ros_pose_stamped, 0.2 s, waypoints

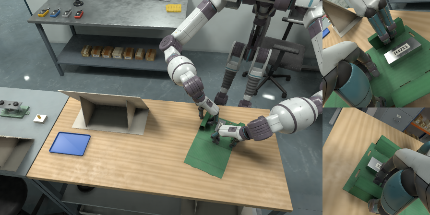R 625 -80 41, 1 -11 -99, 0 99 -11, 28, tips 21 34 153, 30 82 154, 6 83 154. L 718 59 23, 0 -1 -100, 0 100 -1, 50, tips 22 -23 153, 30 -92 155, 6 -93 154. Base. Camera 1416 72 1042, -57 -32 -76, -46 89 -3
right_pose: {position: {x: 0.6254, y: -0.0796, z: 0.0407}, orientation: {x: -0.002, y: 0.998, z: -0.055, w: 0.003}}
right_gripper: {position: 0.0277}
right_thumb: {thumb_x: 0.0215, thumb_y: 0.0344, thumb_z: 0.1528}
right_index: {index_x: 0.0298, index_y: 0.0823, index_z: 0.1540}
right_middle: {middle_x: 0.0060, middle_y: 0.0826, middle_z: 0.1540}
left_pose: {position: {x: 0.7175, y: 0.0588, z: 0.0231}, orientation: {x: -0.001, y: -1.000, z: 0.003, w: 0.000}}
left_gripper: {position: 0.0496}
left_thumb: {thumb_x: 0.0215, thumb_y: -0.0227, thumb_z: 0.1530}
left_index: {index_x: 0.0297, index_y: -0.0924, index_z: 0.1548}
left_middle: {middle_x: 0.0059, middle_y: -0.0930, middle_z: 0.1540}
base: {forward: 0.0000, left: 0.0000, turn_left: 0.000}

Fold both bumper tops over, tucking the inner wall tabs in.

right_pose: {position: {x: 0.6268, y: -0.0810, z: 0.0377}, orientation: {x: -0.003, y: 0.999, z: -0.050, w: -0.001}}
right_gripper: {position: 0.0267}
right_thumb: {thumb_x: 0.0217, thumb_y: 0.0348, thumb_z: 0.1525}
right_index: {index_x: 0.0298, index_y: 0.0818, index_z: 0.1533}
right_middle: {middle_x: 0.0060, middle_y: 0.0823, middle_z: 0.1540}
left_pose: {position: {x: 0.7166, y: 0.0601, z: 0.0145}, orientation: {x: 0.000, y: -1.000, z: 0.001, w: 0.000}}
left_gripper: {position: 0.0539}
left_thumb: {thumb_x: 0.0232, thumb_y: -0.0203, thumb_z: 0.1541}
left_index: {index_x: 0.0297, index_y: -0.0964, index_z: 0.1555}
base: {forward: -0.0004, left: 0.0002, turn_left: 0.000}
